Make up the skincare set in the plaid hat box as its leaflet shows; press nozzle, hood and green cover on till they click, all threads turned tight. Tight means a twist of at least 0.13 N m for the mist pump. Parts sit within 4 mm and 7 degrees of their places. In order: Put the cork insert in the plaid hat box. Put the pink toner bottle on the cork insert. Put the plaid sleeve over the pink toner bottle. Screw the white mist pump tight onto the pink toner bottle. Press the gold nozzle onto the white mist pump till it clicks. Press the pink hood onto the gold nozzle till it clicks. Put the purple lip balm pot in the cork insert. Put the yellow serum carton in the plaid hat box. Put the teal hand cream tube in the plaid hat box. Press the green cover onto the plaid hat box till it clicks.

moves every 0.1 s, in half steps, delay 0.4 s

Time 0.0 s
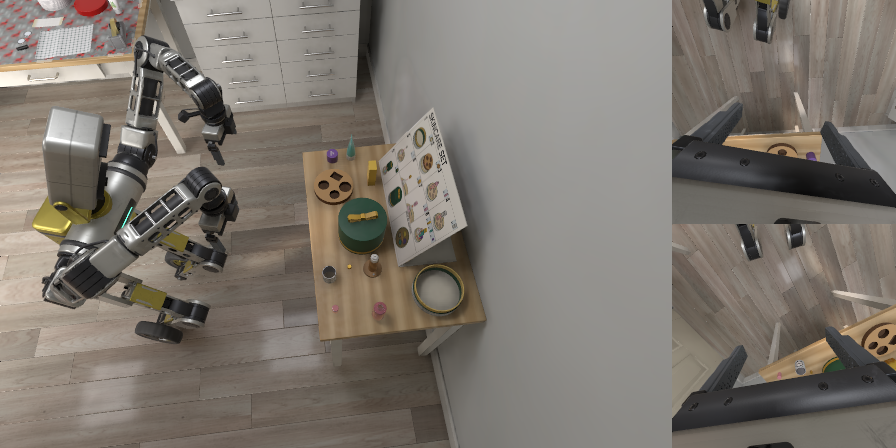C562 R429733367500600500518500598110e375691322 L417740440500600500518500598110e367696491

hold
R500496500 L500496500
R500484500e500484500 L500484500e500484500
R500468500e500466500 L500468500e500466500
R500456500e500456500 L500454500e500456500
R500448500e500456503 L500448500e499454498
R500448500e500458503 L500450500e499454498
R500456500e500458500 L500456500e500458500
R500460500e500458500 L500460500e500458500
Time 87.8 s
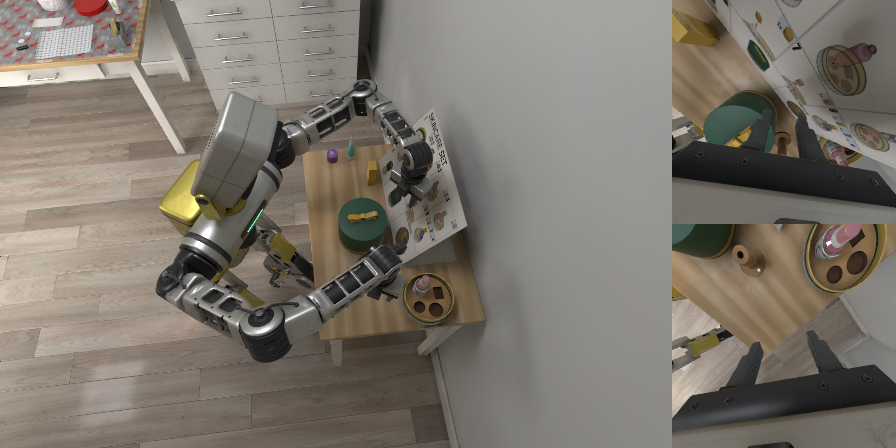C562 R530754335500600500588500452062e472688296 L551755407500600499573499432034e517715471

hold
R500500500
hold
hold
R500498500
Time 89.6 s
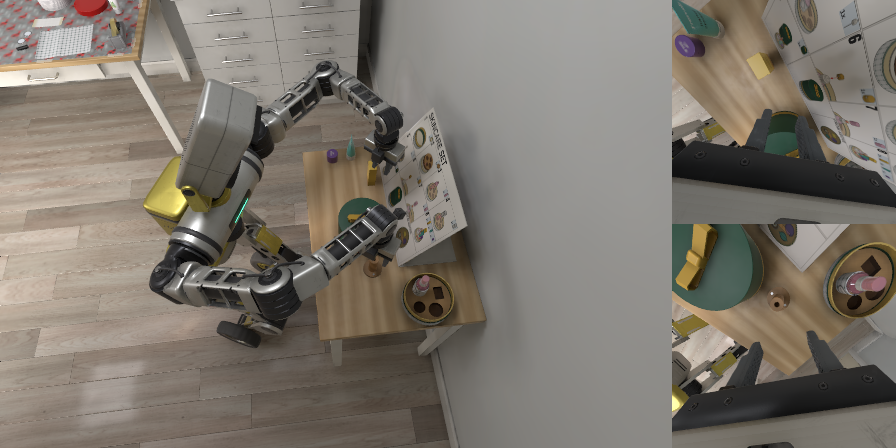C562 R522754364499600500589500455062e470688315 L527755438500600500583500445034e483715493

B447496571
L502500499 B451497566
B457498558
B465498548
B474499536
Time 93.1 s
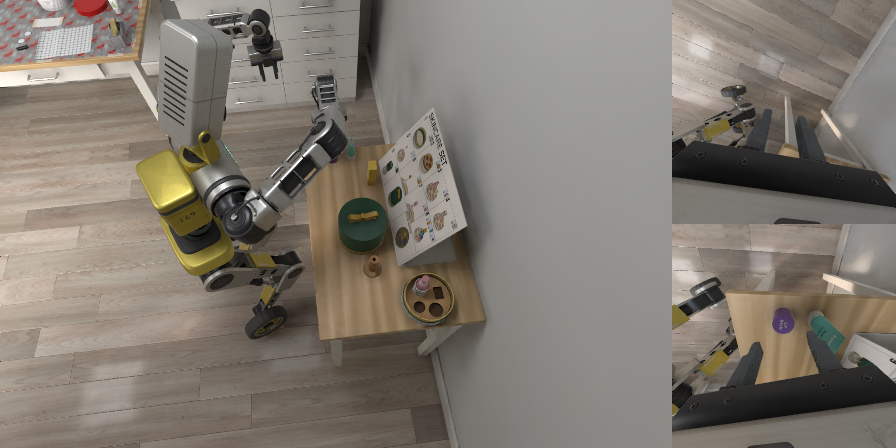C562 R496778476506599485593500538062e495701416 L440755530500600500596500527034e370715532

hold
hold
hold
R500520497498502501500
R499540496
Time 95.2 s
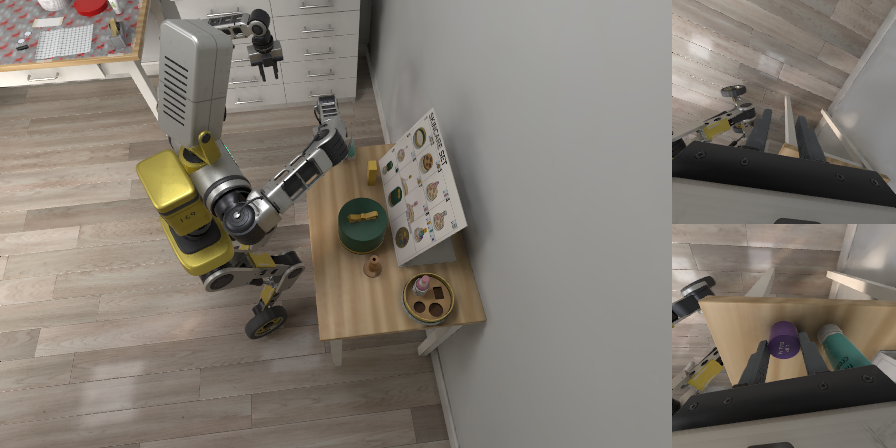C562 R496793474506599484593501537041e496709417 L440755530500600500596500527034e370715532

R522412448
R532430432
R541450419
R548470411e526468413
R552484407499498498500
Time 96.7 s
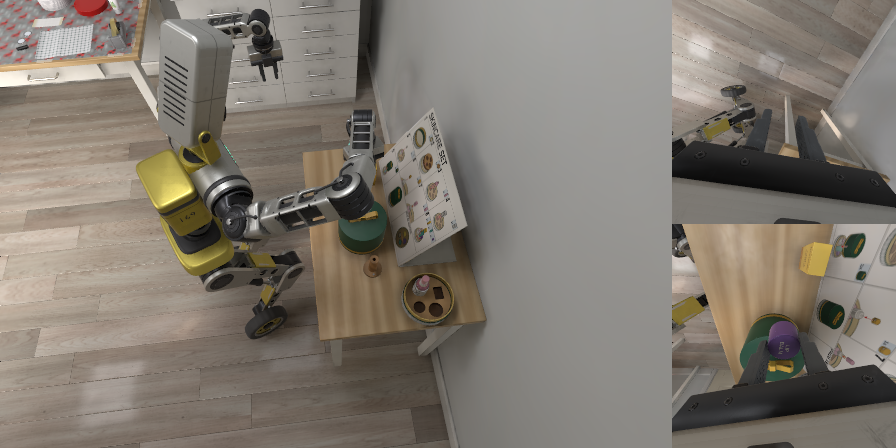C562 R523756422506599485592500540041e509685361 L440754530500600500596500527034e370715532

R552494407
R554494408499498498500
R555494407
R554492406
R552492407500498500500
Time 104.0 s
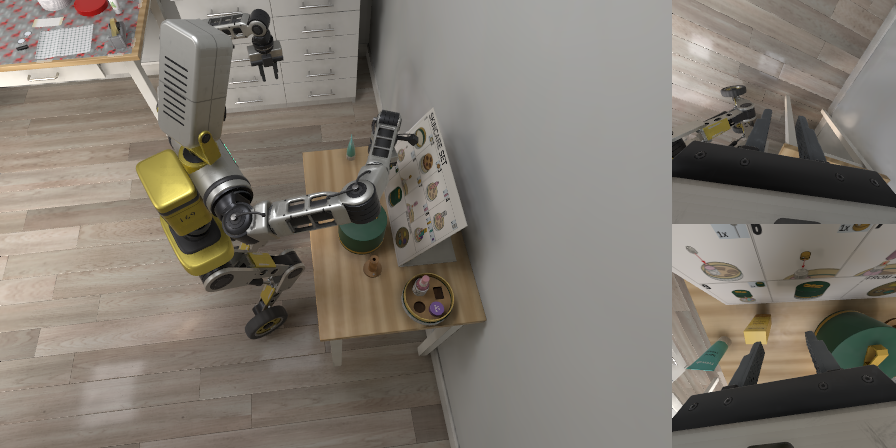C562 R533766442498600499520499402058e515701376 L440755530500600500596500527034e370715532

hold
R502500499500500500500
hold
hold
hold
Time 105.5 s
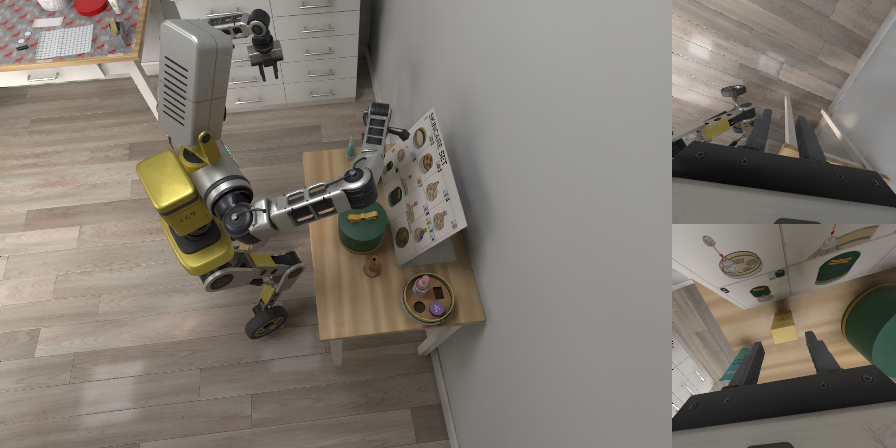C562 R531768449500600500507500400058e514701380 L440755530500600500596500527034e370715532

R500536500
R500512500
hold
hold
R500500500500500500472
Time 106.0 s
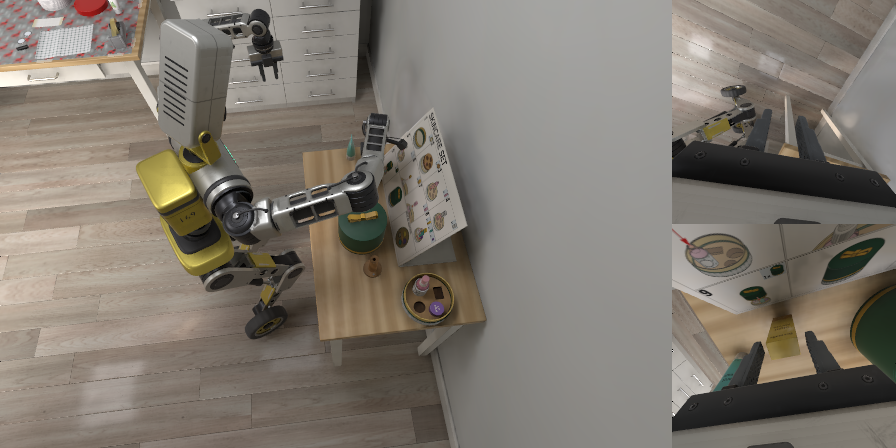C562 R531781449500600500506500400058e515708381 L440755530500600500596500527034e370715532

hold
hold
hold
hold
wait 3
R500480500
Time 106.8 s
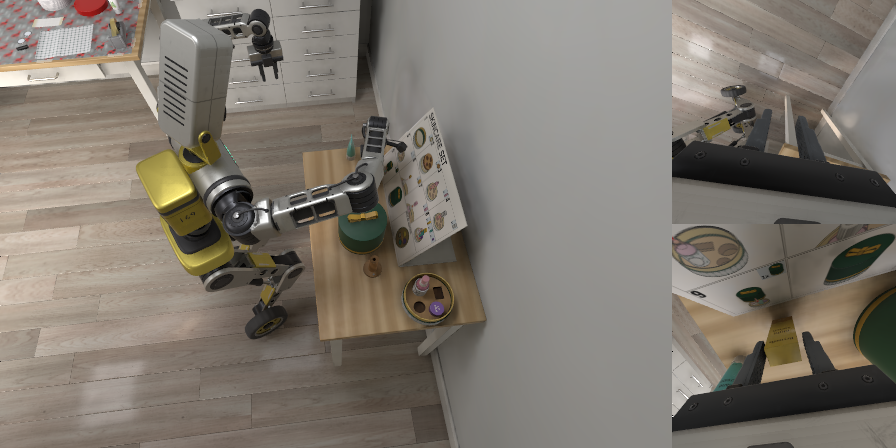C562 R531782449500600500506500400037e515708381 L440755530500600500596500527034e370715532

R500446500500500500504
R502416493
R507402481
R518408459500500500500
R529430432e497464437
R535452411
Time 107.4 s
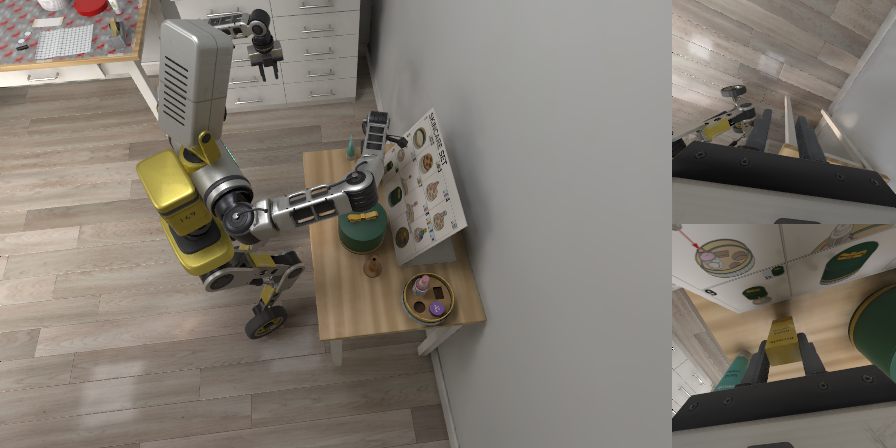C562 R531772449500600500506500400037e515703380 L440755530500600500596500527034e370715532

R540470401
R542480397500498500500
R542484397
R541484396
R542484397
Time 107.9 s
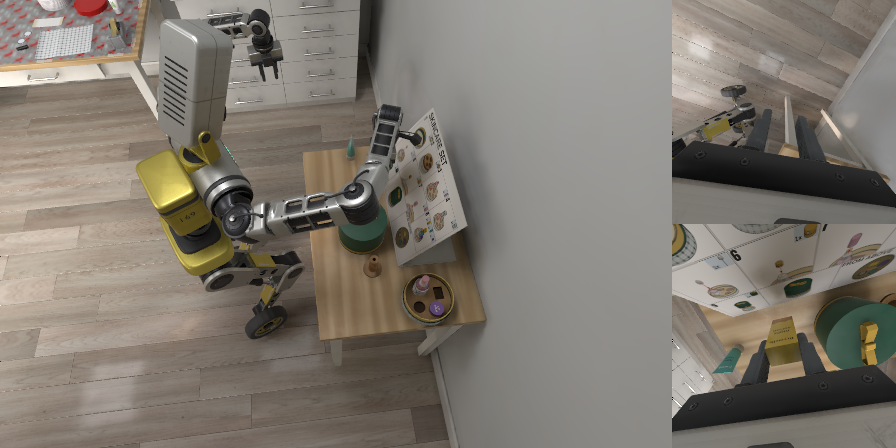C562 R537755433500600500506500400037e514696367 L440755530500600500596500527034e370715532

R542482397
R542482397e481504443
R542482397497498500500
R542484397
R542484397
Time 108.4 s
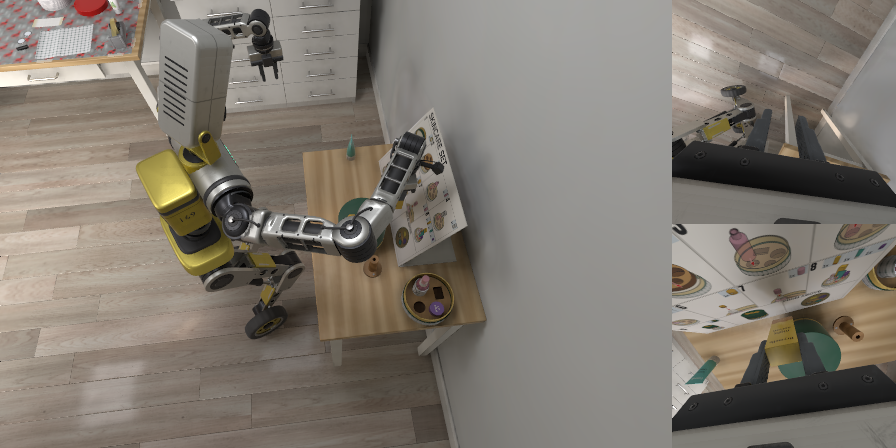C562 R548750405500600501507501400037e512698344 L440755530500600500596500527034e370715532

R542482397500500500500
R540482399
R540484399
R542484397
R542484397
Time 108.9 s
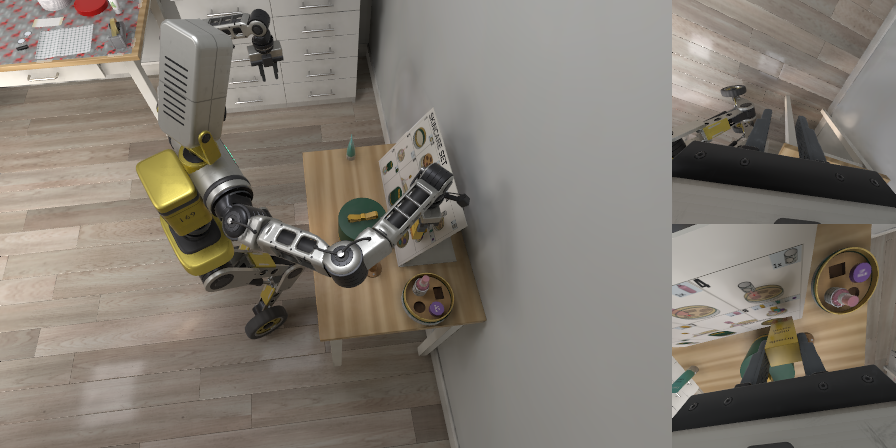C562 R561745374500600500508500400037e506701329 L440755530500600500596500527034e370715532

R546504415499496498500e503494510
R551542442499492498500
R544570468499494498500
R527586488
R510588499499498498500
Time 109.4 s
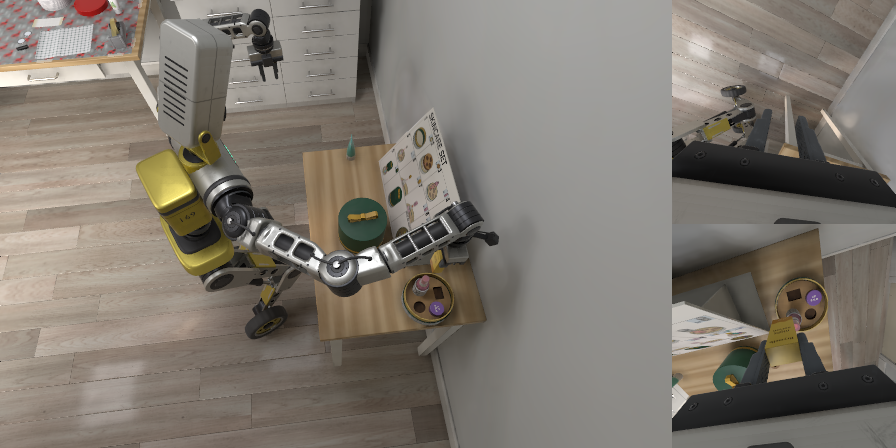C562 R572742347499600501509501400037e505702327 L440755530500600500596500527034e370715532

R501588502
R500576500
R498558501
R498536501
R500516500
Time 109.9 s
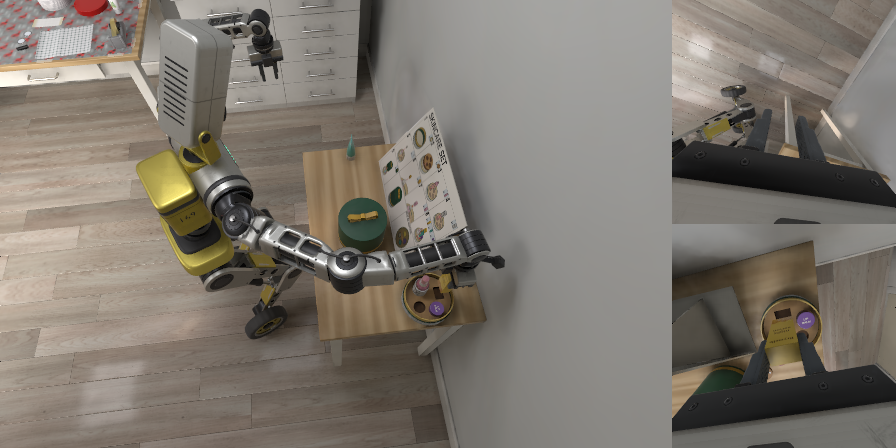C562 R578764343500600499513500401037e508709329 L440755530500600500596500527034e370715532

R501504502
hold
hold
hold
R500506500
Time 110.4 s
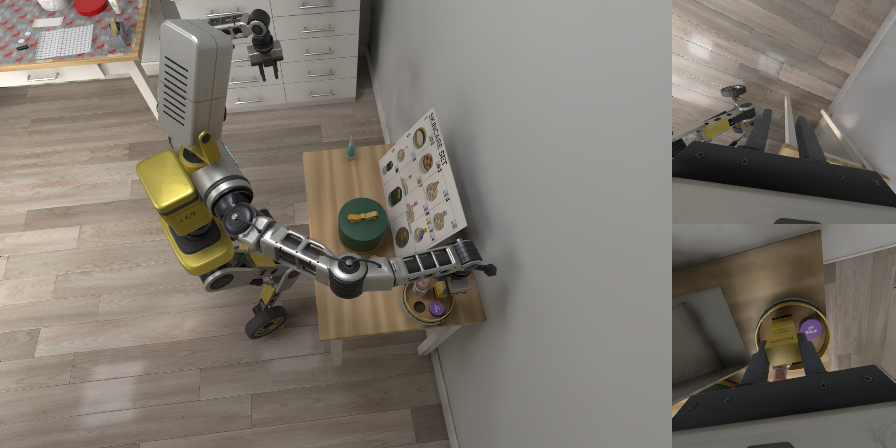C562 R578773343500600500513500401037e508712328 L440755530500600500596500527034e370715532

R500512503501500502500
R500516503
R500518500
R500522500
R500532500
R500534500
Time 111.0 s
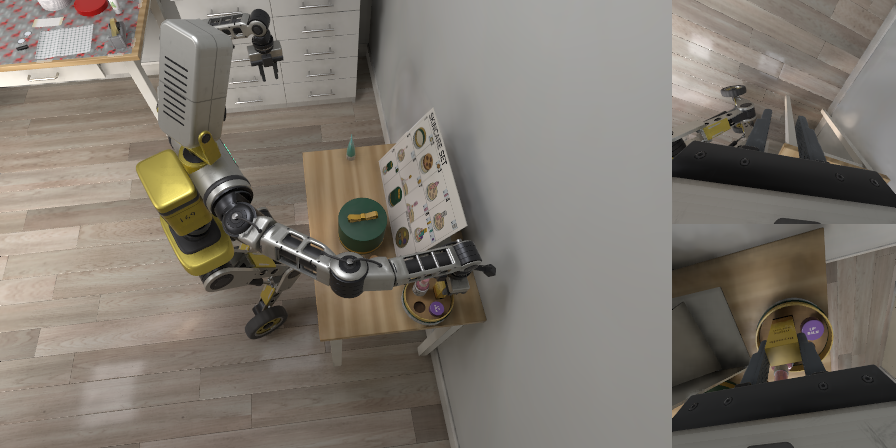C562 R578775343499600500513500401037e508713329 L440755530500600500596500527034e370715532

hold
hold
hold
R499502498
R500488497
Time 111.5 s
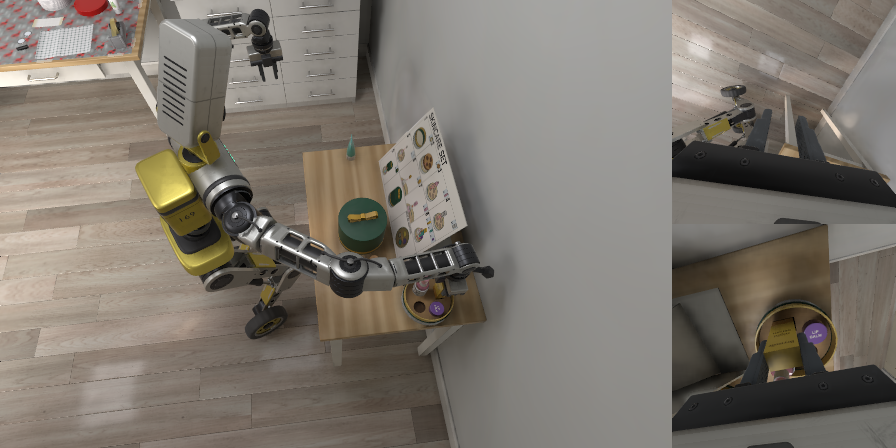C562 R578778344500600501513501401037e508714329 L440755530500600500596500527034e370715532

R499476498
R500468500
R500478500
hold
hold
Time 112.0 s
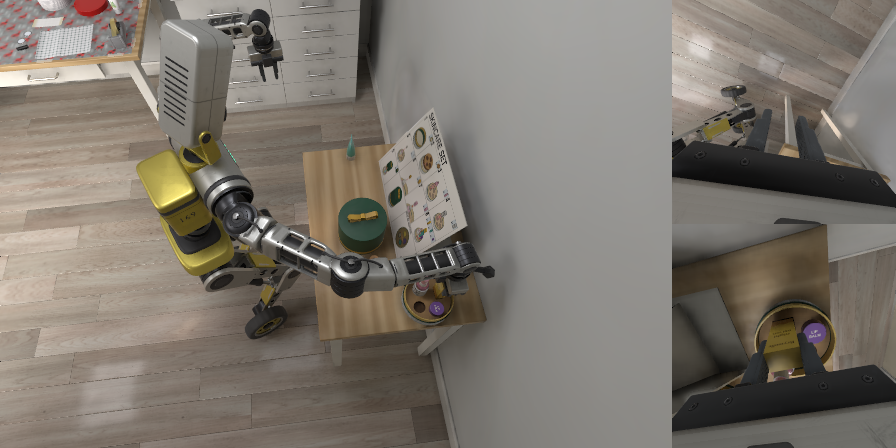C562 R578776343499600500513500401037e508714329 L440755530500600500596500527034e370716532

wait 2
R502516499
R502530499499500498500
R502528499
R502522499
R500522500
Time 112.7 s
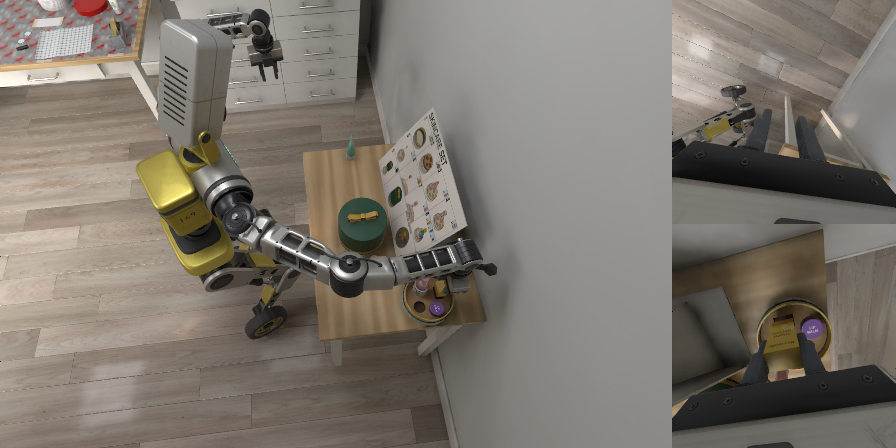C562 R578773343500600500513500401037e508713329 L440754530500600500596500527034e370715532

R500526500
R500518500
hold
hold
hold
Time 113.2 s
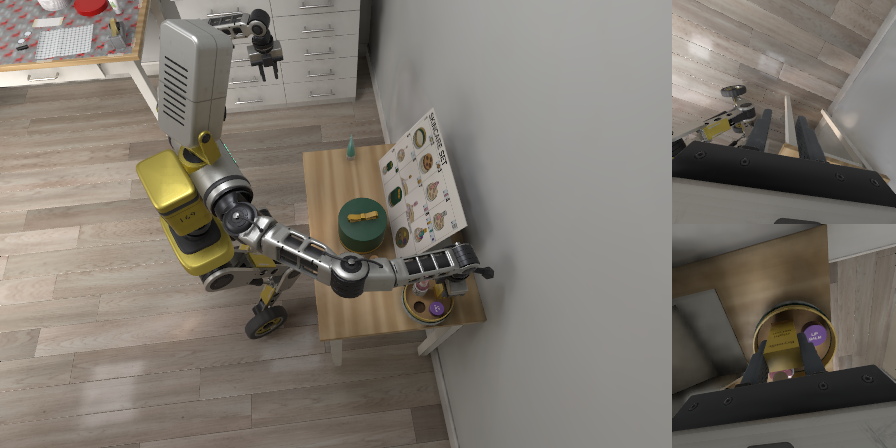C562 R579780343500600500513500401037e509715329 L440755530500600500596500527034e370715532

R500500500500500500514
hold
hold
hold
R500494500
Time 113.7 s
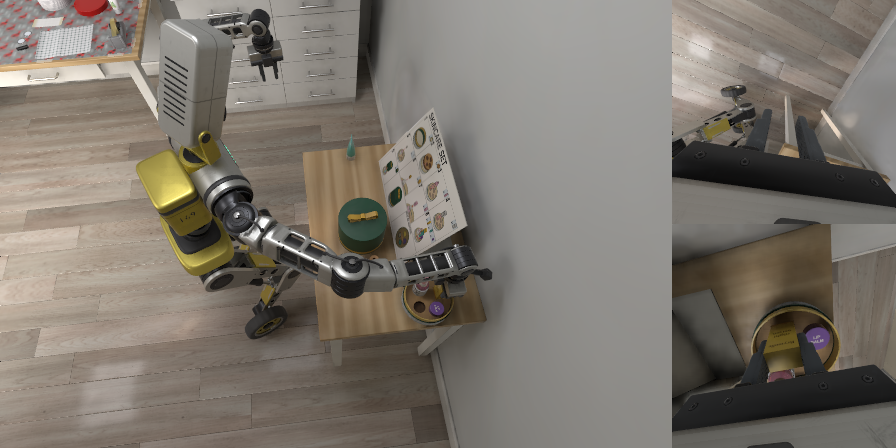C562 R579782343500600500513500401037e509716329 L440755530500600500596500527034e370715532

R500464500
R500430503
R495406509500498500500e495464497
R488400523500494500500e492458496
R476410546500486500500
R467428567500480500500
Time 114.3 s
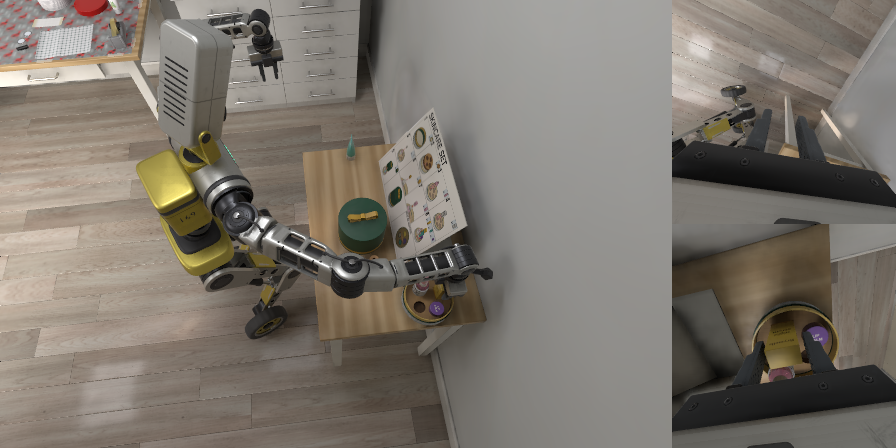C562 R579777343500600500513500401051e508713329 L440755530500600500596500527034e370715532

R458458584500474500500
R453482597500470503500
R451500601500470503500
R451506603500470500500
R450508602500470500500e509488524
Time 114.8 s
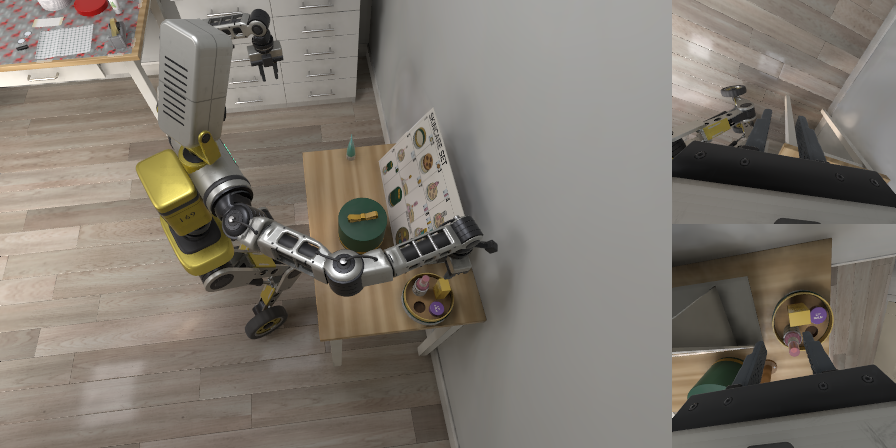C562 R573754355501600500524500403051e506705327 L440755530500600500596500527034e370715532

R450508602501470502500e511482532
R451508601501470502500e515484540
R451508601501470502500
R450508602501470502500
R450508602500470500500
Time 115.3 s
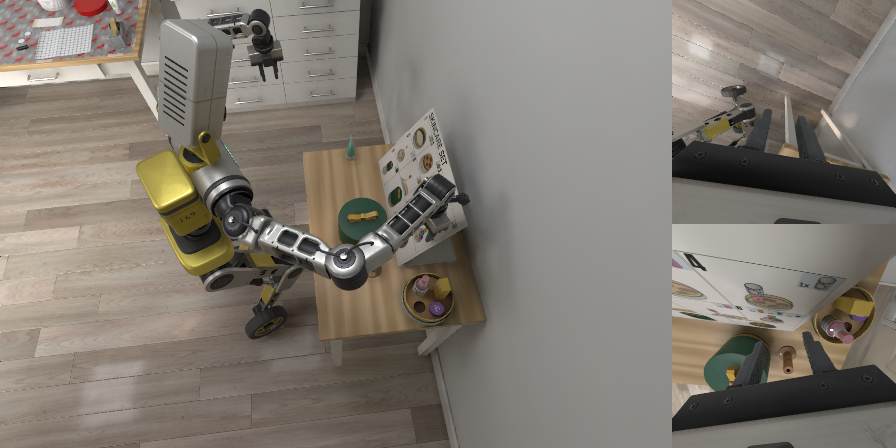C562 R561754379501600499548499412051e508703331 L440755530500600500596500527034e370715532

R451508601500470500500
R451508601503470500500
R451508601503470500500
R451508601500470500500e507490580
R451508601500468500500e504494586
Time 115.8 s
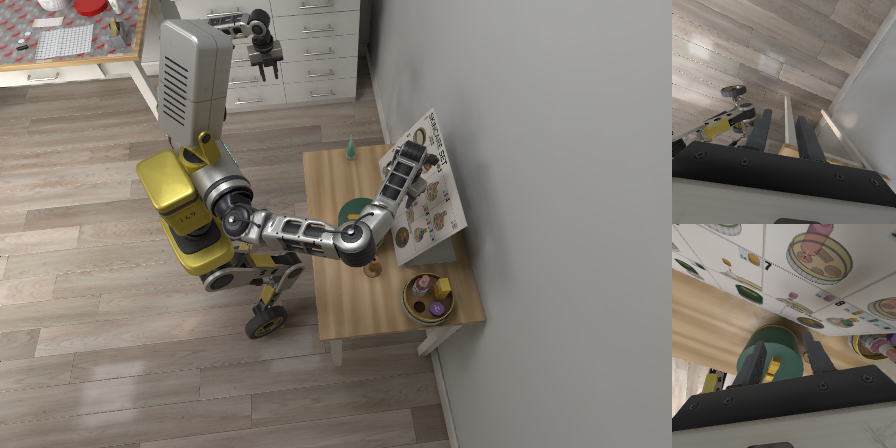C562 R546756410500600499573499431051e513700348 L440755530500600500596500527034e370715532

R451508601500470500500e498498585
R451508601501470502500e493502589
R450508602501470502500
R448508600500470500500
R451508601502470499500
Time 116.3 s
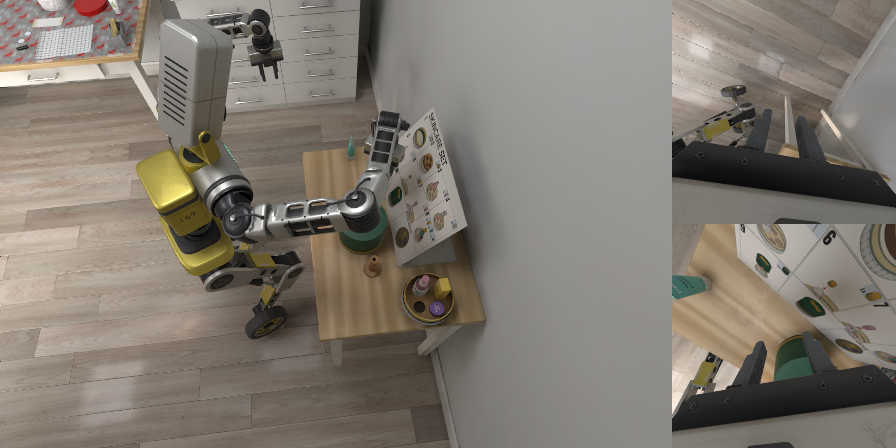C562 R533759437500600499589500455051e515699370 L440755530500600500596500527034e370715532

R451510601502470499500
R453514594502472499500
R469522565502480499500
R486530533500490500500
R496522511
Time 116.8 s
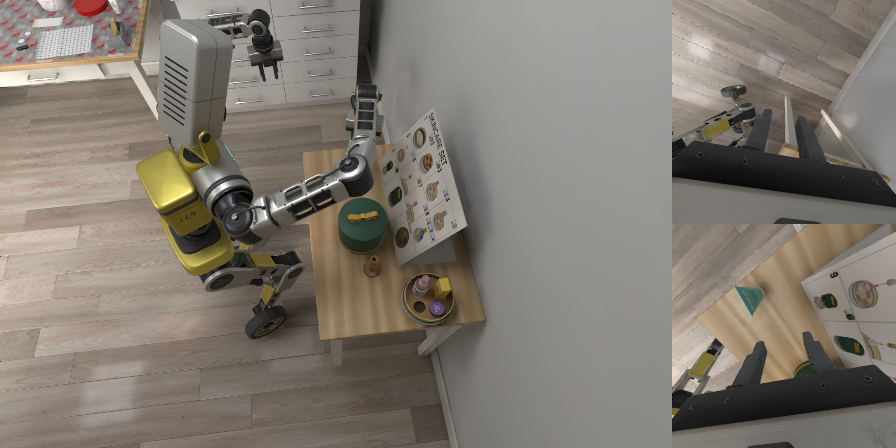C562 R520761464500600500598500482051e509701396 L440755530500600500596500527034e370715532

R500508503
R500500500502500499500
hold
hold
R499530498501500502487
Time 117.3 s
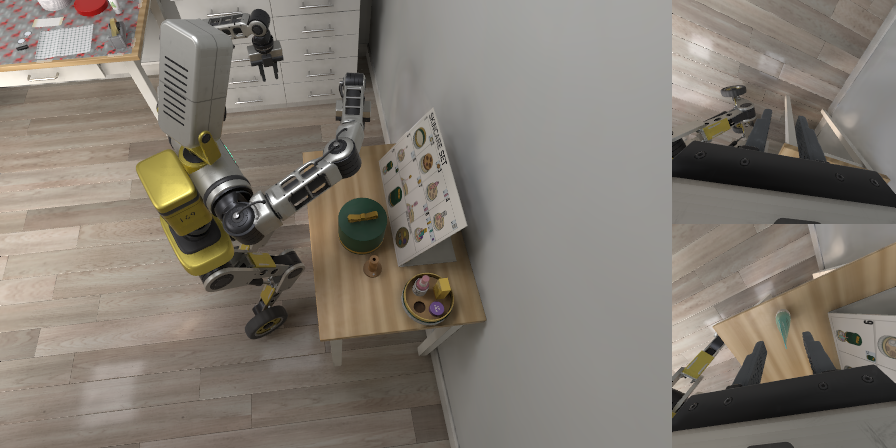C562 R514766476500600499600500494051e505705406 L440755530500600500596500527034e370715532

R497560497
R499574498
R500566500
R499542498
hold
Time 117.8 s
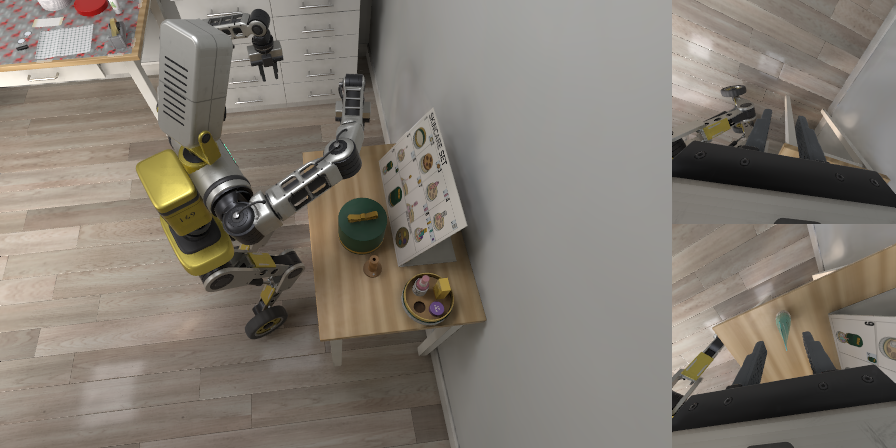C562 R513771476500600500600500495038e506708405 L440755530500600500596500527034e370715532

hold
hold
R501500502500500500473
hold
hold
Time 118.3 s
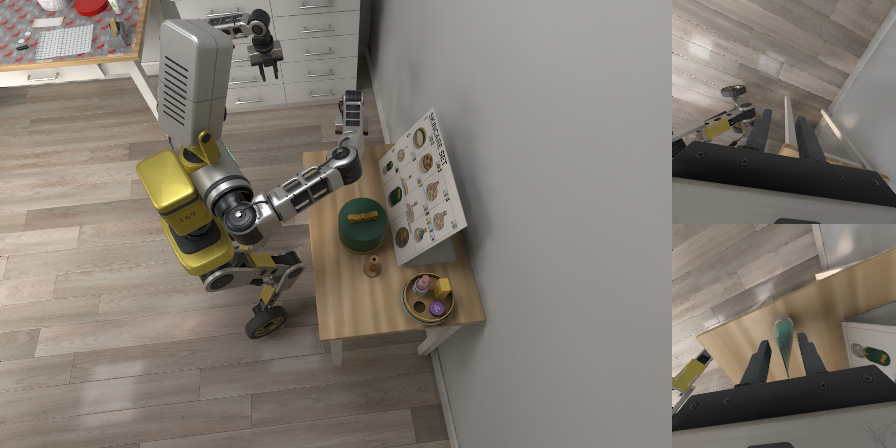C562 R513782476500600500600500495038e506713405 L440755530500600500596500527034e370715532

hold
R500494497
R504468489500500500494
R512442477
R526432453
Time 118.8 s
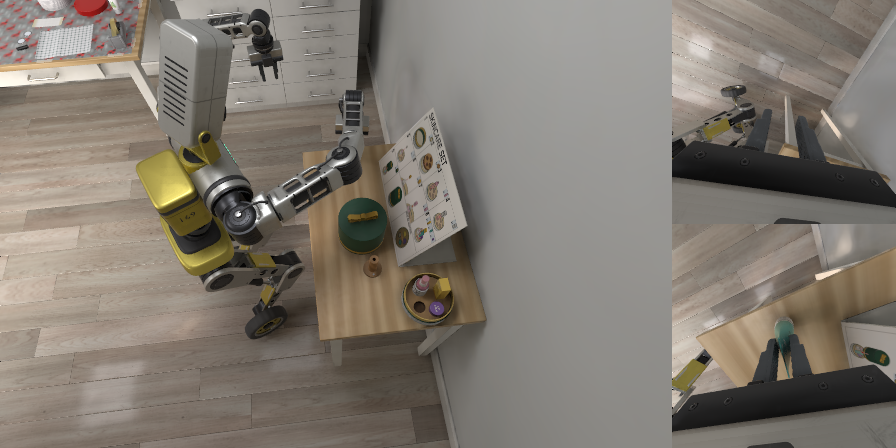C562 R513782476500600500600500495017e506713405 L440755530500600500596500527034e370715532

R536436431e526456431
R543438420e524456423
R541440419
R542444416
R540446414
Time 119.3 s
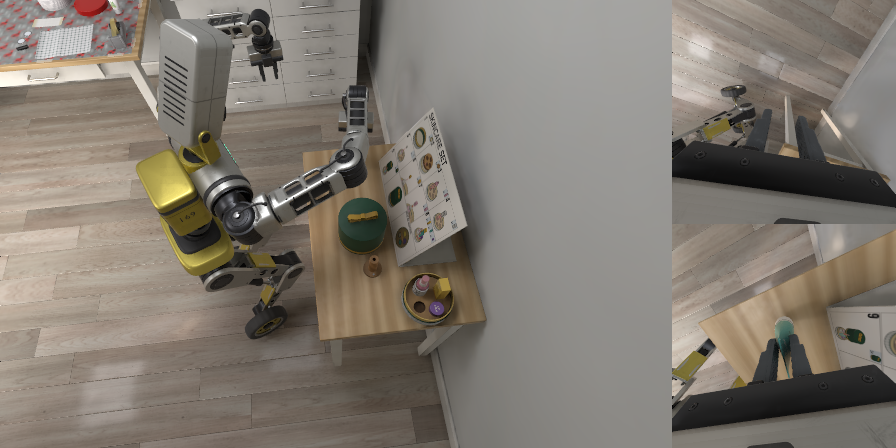C562 R518768466500600501600500495017e510705395 L440755530500600500596500527034e370715532

R539454410498498501500
R538464406498496501500
R536474402500496500500
R533480399500496500500
R531486396499496498500e491500414
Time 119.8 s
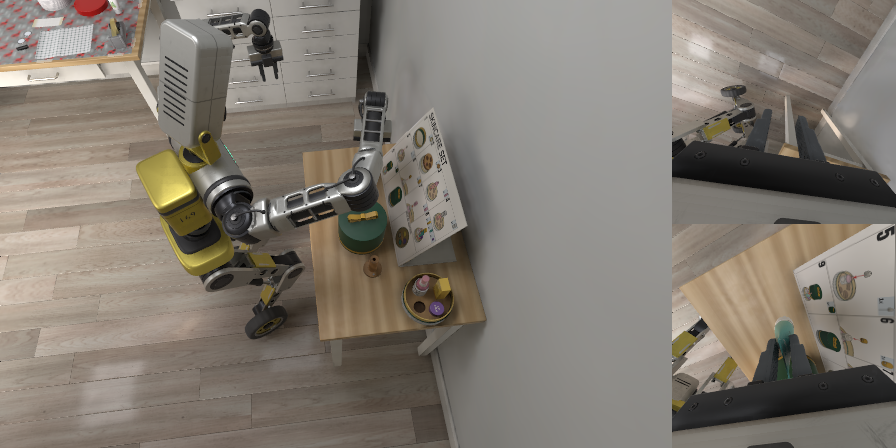C562 R528755446500600501600500495017e514698377 L440755530500600500596500527034e370715532

R531488396499496498500
R531488396498496501500
R531488396498494501500
R532486398
R532486398500496500500
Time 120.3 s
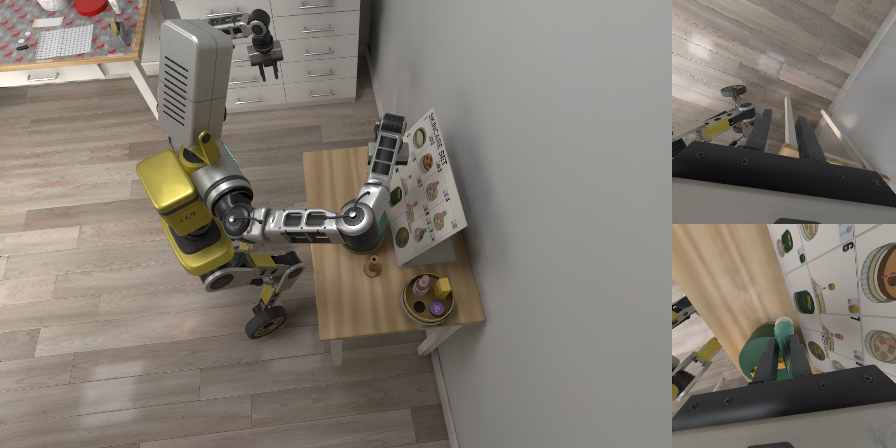C562 R538748416500600501600500499017e513698348 L440755530500600500596500527034e370715532

R532488398500494500500
R531488396
R531488396497496500500e474514454
R531488396498494501500e474510459
R532488398500494500500e475510464
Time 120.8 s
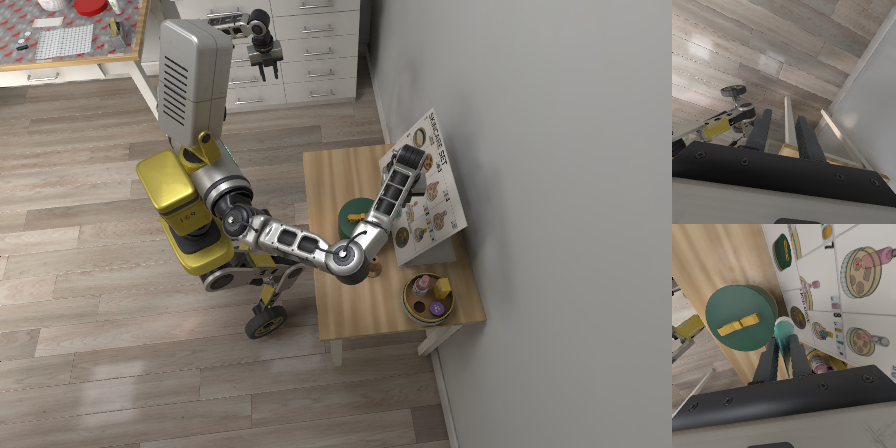C562 R547745388500600501600500504017e506703329 L440755530500600500596500527034e370715532

R532486398499496498500
R531486396499496498500
R531490396500496500500
R530502399500496500500
R528518406497496500500
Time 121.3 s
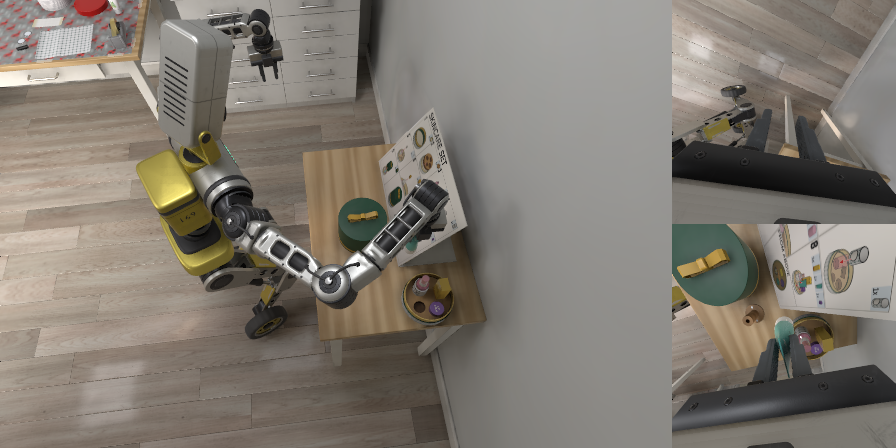C562 R555742360500600501600500508017e500707318 L440755530500600500596500527034e370716532

R522542430497496500500
R515564456
R508578478
R502584493
R500584500
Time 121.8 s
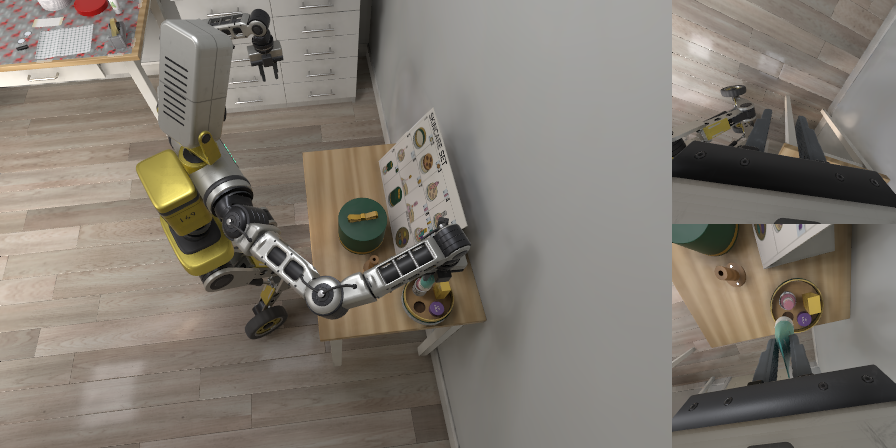C562 R562745335499600501599501512017e497711314 L440755530500600500596500527034e370716532

R500580500
R498564501
R500546503
R500524500
R500508500
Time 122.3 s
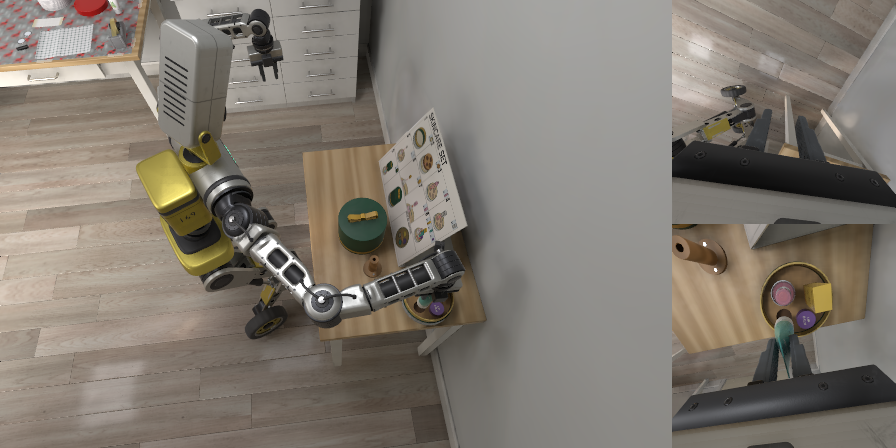C562 R563767332499600500599501513017e494716311 L440755530500600500596500527034e370716532

hold
hold
hold
R500504500
R498510501
R498514501500498500500
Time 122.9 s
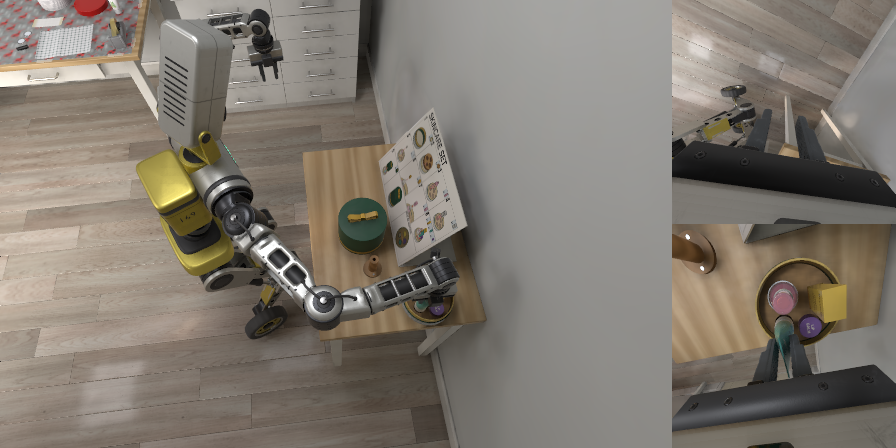C562 R563773332500600500599500513017e494717311 L440755530500600500596500527034e370716532

R500518500
R500522500
R501526502
R500518503
R500506500
hold
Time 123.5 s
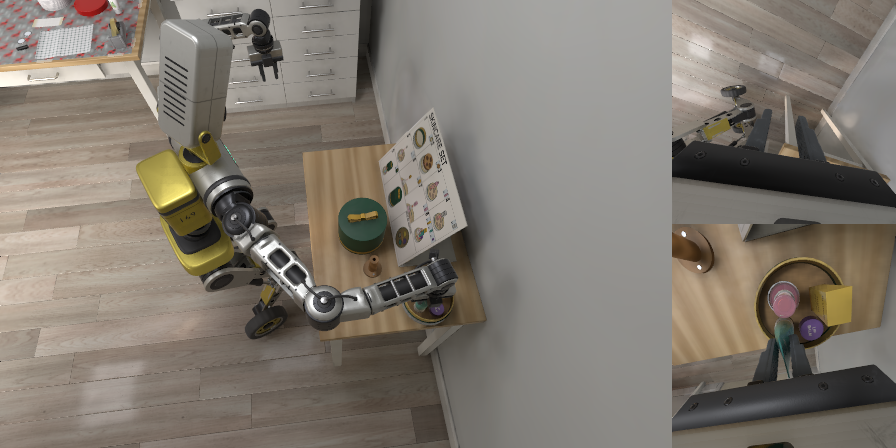C562 R563777332500600500599500513017e494718311 L440755530500600500596500527034e370716532

hold
hold
R500500500500500500522
hold
hold
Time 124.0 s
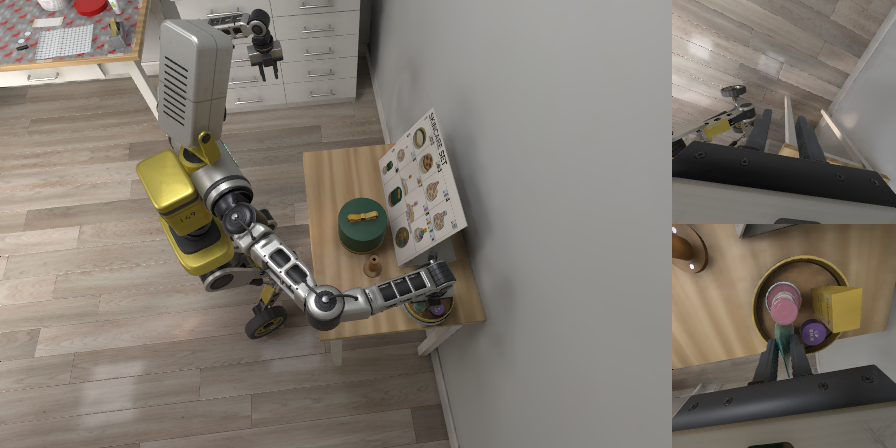C562 R563780332500600500599500513017e494718311 L440755530500600500596500527034e370716532

hold
R500496500
R500468500
R498436501500502500500
R492418515500510500500
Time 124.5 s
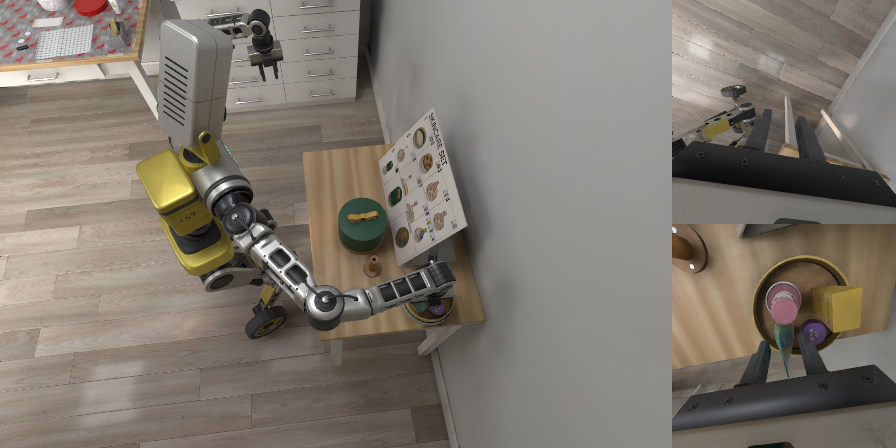C562 R563780332500600500599500513039e494718311 L440755530500600500596500527034e370716532

R482418528500520500500
R465444552500536500500
R451474575500552500500
R444492586498558501500
R442498587498560501500e500492503
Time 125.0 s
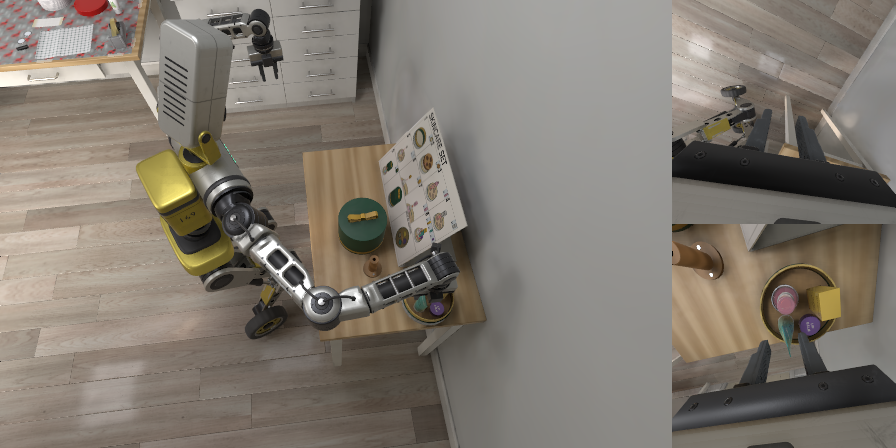C562 R561764335500600501600500506039e494717310 L440755530500600500596500527034e370716532

R444500589501560502500e504488507
R444500589503560500500
R444500589501560502500
R442498587501560502500
R442498587501560502500
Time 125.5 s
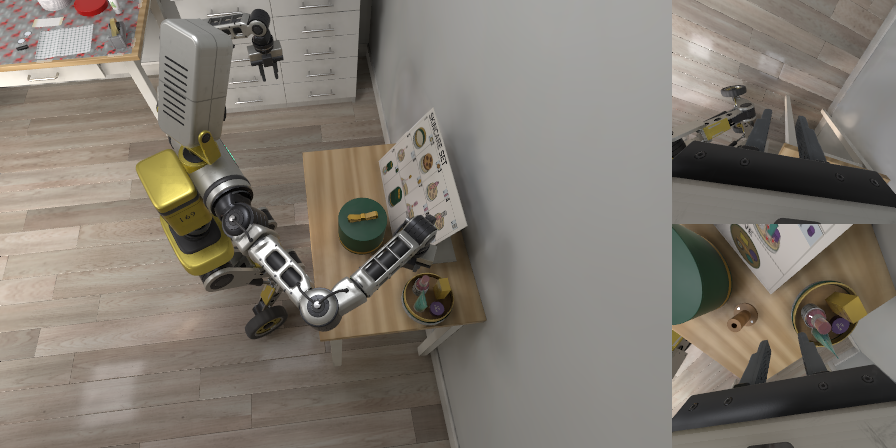C562 R547760357500600500590500456039e493715310 L440755530500600500596500527034e370715532

R444498586500560500500e529472538
R444498589500562500500
R445498585501560502500
R454500567501548502500
R469498547501534502500
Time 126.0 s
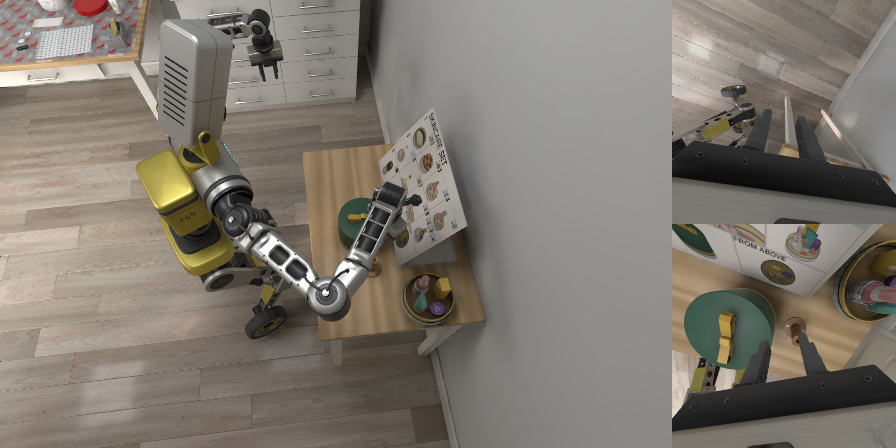C562 R531760381500600500553499415039e499711317 L440755530500600500596500527034e370716532

R485500526501518502500
R495500509
R500500503502502499500
hold
R502500499500500500500
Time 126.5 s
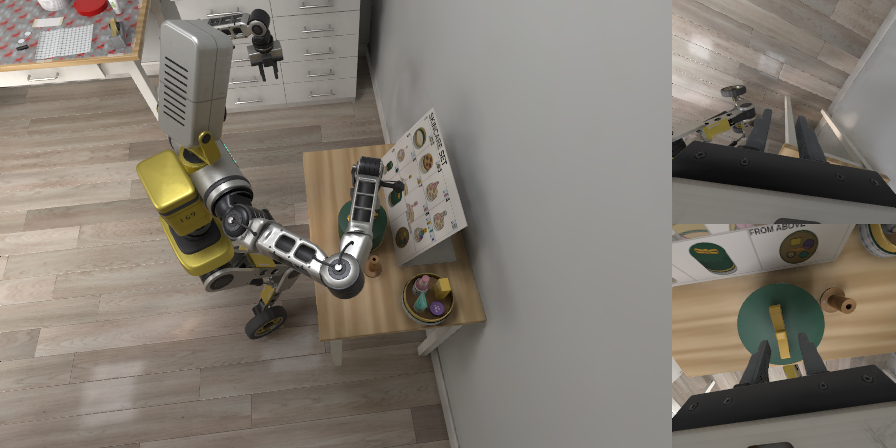C562 R521760396500600500518500402039e505706326 L440755530500600500596500527034e370716532

hold
hold
hold
R497524500
R496548498
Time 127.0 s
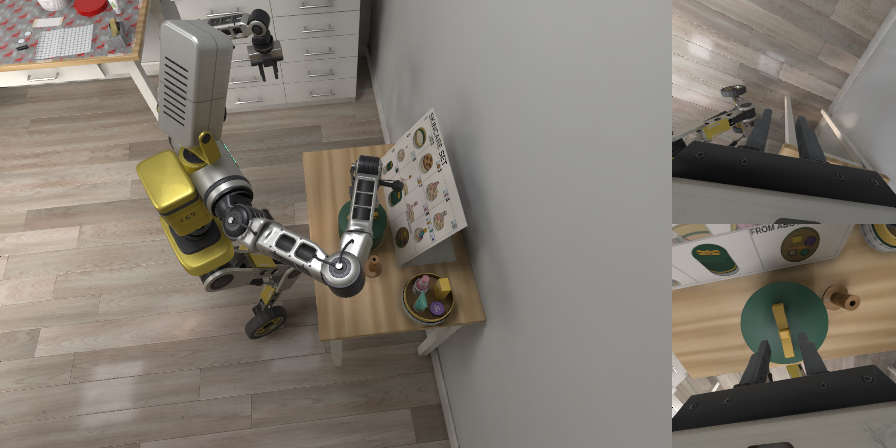C562 R521760397500600500517500401039e505706326 L440755530500600500596500527034e370716532

R499558498
R499552498
R500532500
hold
R500500500
hold
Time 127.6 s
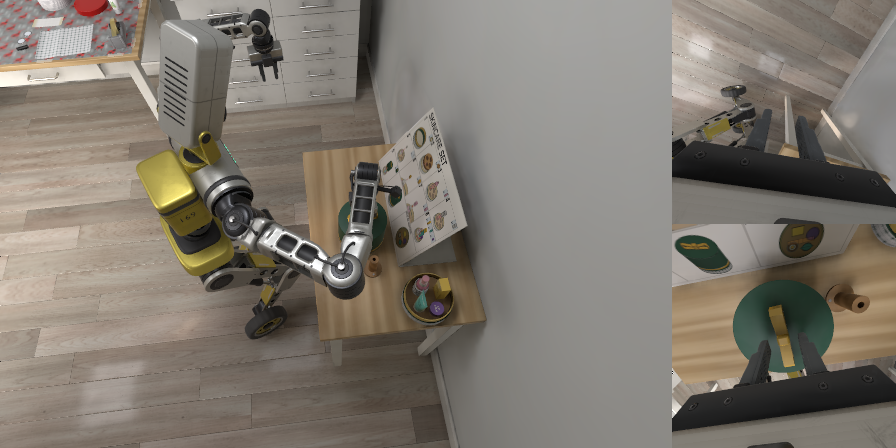C562 R521769396500600500517500401039e506709326 L440755530500600500596500527034e370716532

R500500500500500500461
hold
hold
hold
R502494499
R503464497500498500500e496484498
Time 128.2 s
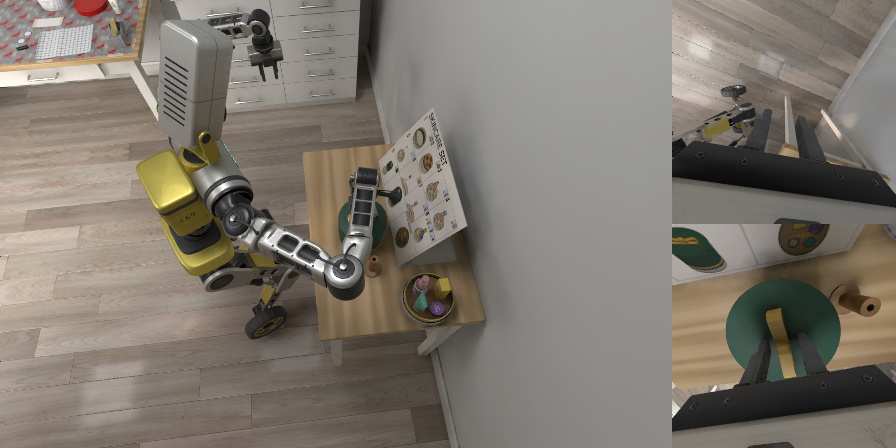C562 R521772396500600500517500401035e506709326 L440755530500600500596500527034e370716532

R505430496500496500500e493476495
R511406488500490500500e489476491
R519398476500482500500e486478486
R532402463500472500500
R541410453498464501500
